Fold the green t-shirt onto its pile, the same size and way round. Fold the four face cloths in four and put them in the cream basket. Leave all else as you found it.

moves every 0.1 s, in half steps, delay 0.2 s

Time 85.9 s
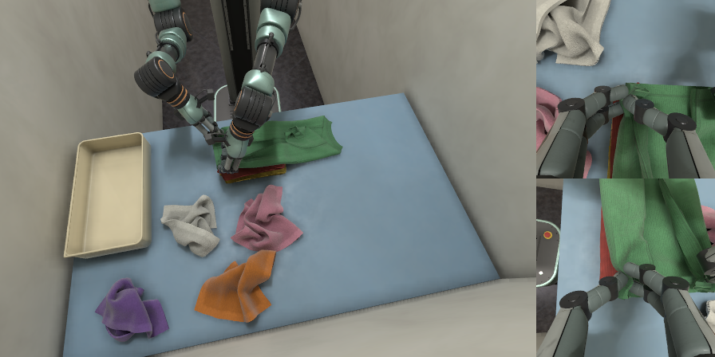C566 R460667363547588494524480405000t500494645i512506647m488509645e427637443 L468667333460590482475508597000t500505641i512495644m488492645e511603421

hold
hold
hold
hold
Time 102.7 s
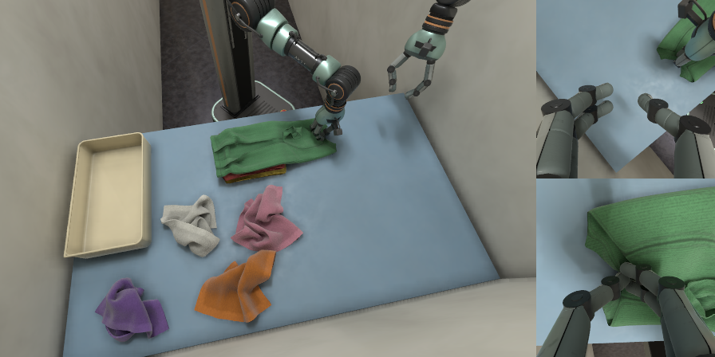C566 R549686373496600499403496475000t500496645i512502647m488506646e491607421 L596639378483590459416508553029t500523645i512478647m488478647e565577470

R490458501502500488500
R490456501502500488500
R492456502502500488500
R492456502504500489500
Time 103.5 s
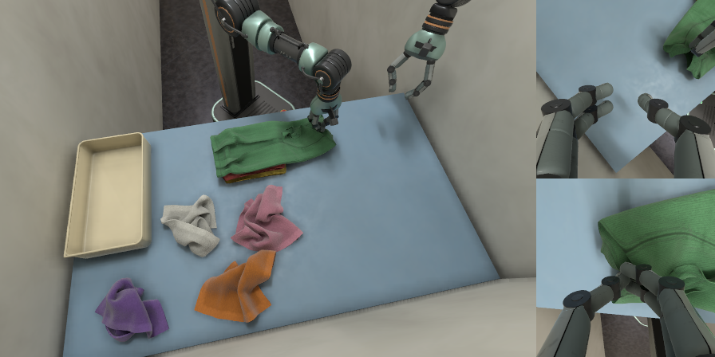C566 R546671373511599503404511475000t500497645i512502647m488506646e481613424 L596639378483590459416508553029t500523645i512478647m488478647e565577470

R495476502502500492500
hold
R499498502
hold
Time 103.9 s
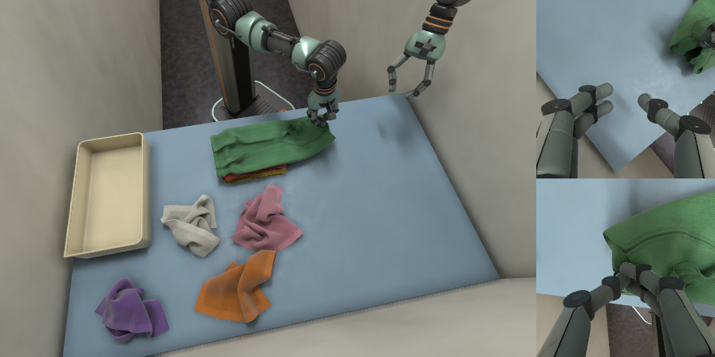C566 R545665373517598504405518476000t500497645i512502647m488506646e477614424 L596639378483590459416508553029t500523645i512478647m488478647e565577470

hold
hold
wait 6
R489476499500500496500
R480454496503500490500
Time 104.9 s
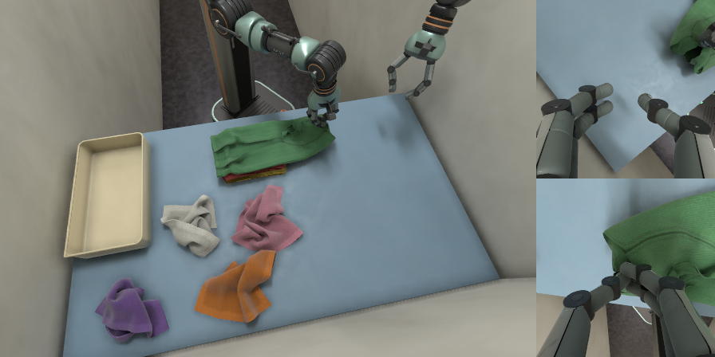C566 R545665373517598505405518476000t500497645i512502647m488506646e476614424 L596639378483590459416508553029t500523645i512478647m488478647e565577470

R472446494502500488500
R470450493502500488500
R468454492504500489500
R466458491504500489500
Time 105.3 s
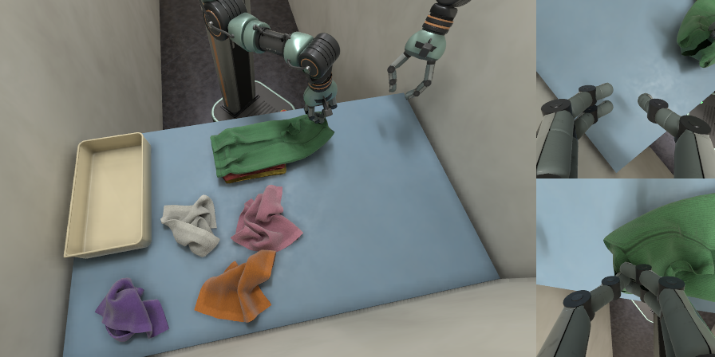C566 R542658372522597506406523476000t500497645i512502647m488506646e471615422 L596639378483590459416508553029t500523645i512478647m488478647e565577470

R466462491504500489500
R464466491504500489500
R462472491502500488500
R457476490502500488500
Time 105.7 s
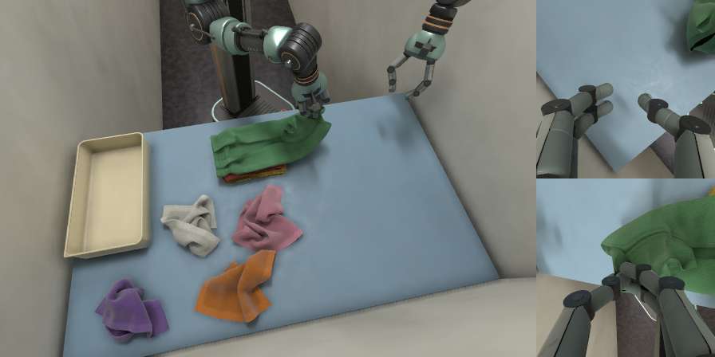C566 R535649369531595508408532476000t500497645i512502647m488506646e460615416 L596639378483590459416508553029t500523645i512478647m488478647e565577470

R456480489503500486500
R454484488505500487500
R452486487505500487500
R448486487503500486500
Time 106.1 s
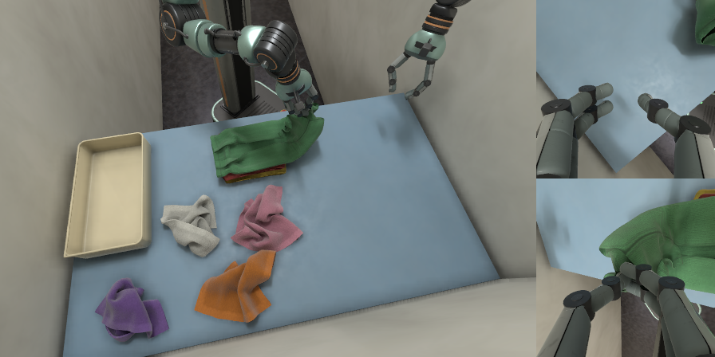C566 R527644367540591510412541477000t500497645i512502647m488506646e444611410 L596639378483590459416508553029t500523645i512478647m488478647e565577470

R443488487503500486500
R441490486503500486500
R441492486503500486500
R443496487503500486500
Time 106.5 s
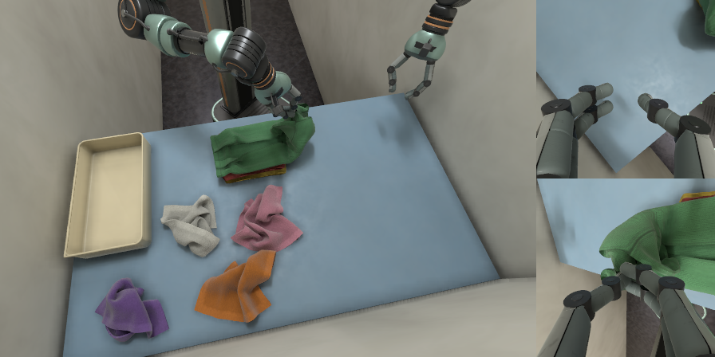C566 R516642363548587512416550479000t500497645i512502647m488506646e424601403 L596639378483590459416508553029t500523645i512478647m488478647e565577470

R446500486503500486500
R444506485503500486500
R441514486505498487500
R440522485505500487500
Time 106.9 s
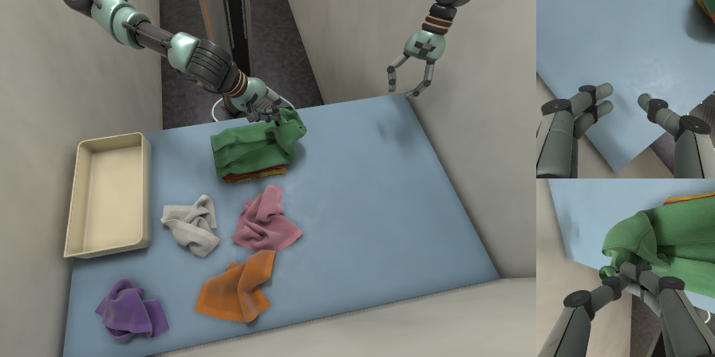C566 R504641360557581514421559480000t500498645i512502647m488507646e406584397 L596639378483590459416508553029t500523645i512478647m488478647e565577470

R441526486503500486500
R445528488503500486500
R451530489503500486500
R455530491503500486500
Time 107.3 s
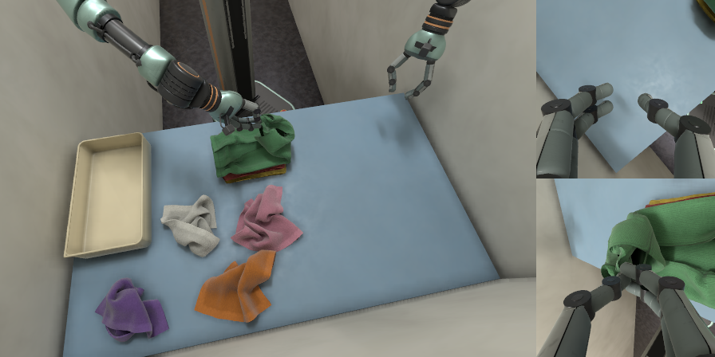C566 R492646356564575517428566481000t500498645i512502647m488507646e399570395 L596639378483590459416508553029t500523645i512478647m488478647e565576470

R460530494502500488500
R464530494501500489500
R469530494503500490500
R471530495503500490500
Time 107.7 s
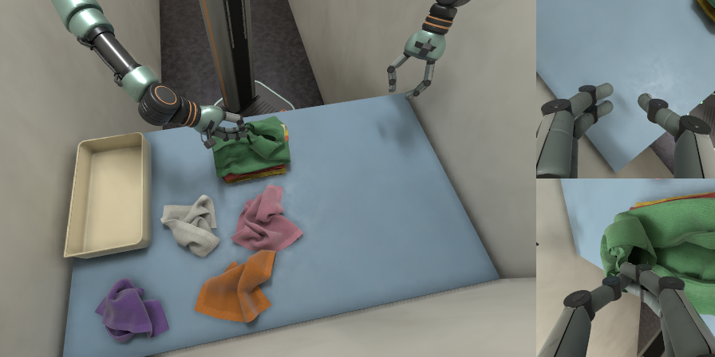C566 R482653353571568518435574483000t500498645i512502647m488507646e398574398 L596639378483590459416508553029t500523645i512478647m488478647e565576470

R475532495502500492500
R477534496502500492500
R480536498502500492500
R484532500502500492500
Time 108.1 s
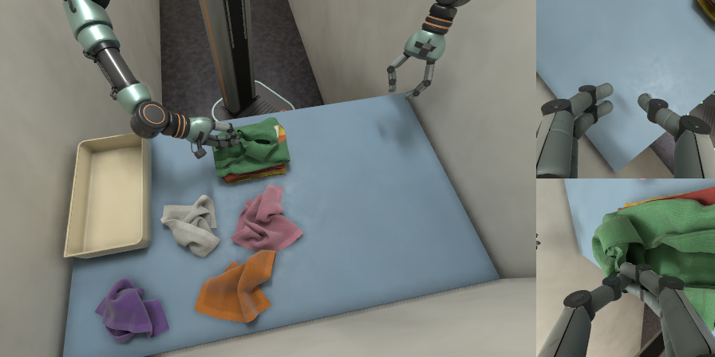C566 R476660352576562520440579485000t500498645i512502647m488507647e401582401 L596639378483590459416508553029t500523645i512478647m488478647e565576470

R490520501500500496500
R496506503
hold
hold
